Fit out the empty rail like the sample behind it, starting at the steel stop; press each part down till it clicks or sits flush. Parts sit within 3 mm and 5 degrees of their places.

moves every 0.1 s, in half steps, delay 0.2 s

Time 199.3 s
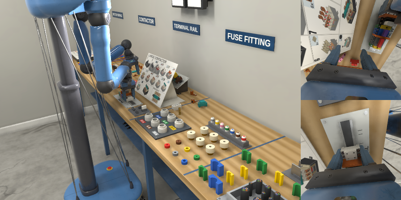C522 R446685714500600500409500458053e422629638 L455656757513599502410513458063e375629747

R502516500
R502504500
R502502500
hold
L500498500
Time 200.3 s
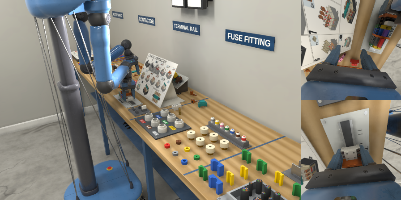C522 R446685714500600500409500458053e422629638 L456656757513599502410513458063e375630747

hold
hold
hold
hold
R500500500500500500510
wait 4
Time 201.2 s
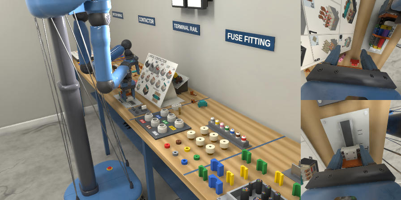C522 R446685714500600500409500458063e422629638 L456656757513599502410513458063e375630747

R500486500
R502464498
R507440495
R509418489500502500500
R525424470500508500500
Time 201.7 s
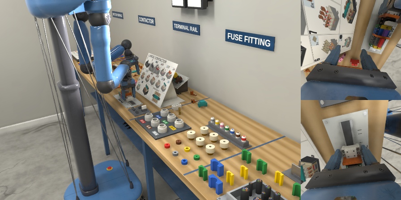C522 R447677714500600500409500458063e422629638 L456656757513599502410513458063e375630747

R547450446500514500500
R565474432498518500500
R571490427498520500500
R576496425500520500500
R577498427500518498500
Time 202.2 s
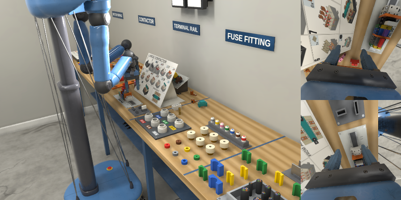C522 R458664702500600500405500469063e417628637 L456656757513599502410513458063e375630747

R581500430498516498500
R583502434498516496500
R586504438498514496500
R590504443498512498500
R594504447498512500500
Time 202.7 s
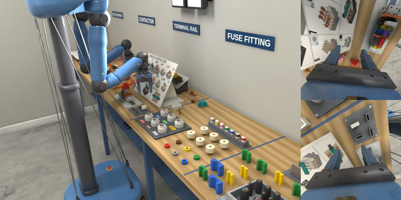C522 R480664682501600501401501485063e415629644 L456656757513599502410513458063e375630747

R597504453498510500500
R600504460498506500500
R600506466498504500500
R601506474
R604506480
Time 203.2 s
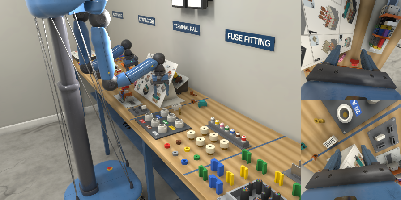C522 R507665670500600501400500493063e435629652 L456656757513599502410513458063e375630747

R606508488498500500500
R605508496498498500500
R606508502500494500500
R606508508500494498500
R603508514500492498500
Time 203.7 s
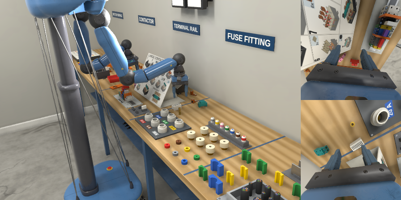C522 R538668666499600500400499492063e461622655 L456656757513599502410513458063e375630747

R601508518500492498500
R587508519500492498500
R565506518500494498500
R539504514500496498500
hold
